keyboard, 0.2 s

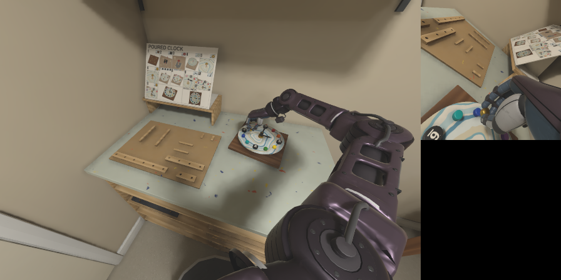R 193 418 517, -6 100 3, -87 -7 48, 4, tips 12 30 104, 21 48 105, 4 45 105, -8 36 47, -18 35 43. Base. Head -34 44. Camera 535, 0 69 72, 100 0 0

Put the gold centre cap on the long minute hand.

> d39 f5 w12 x4
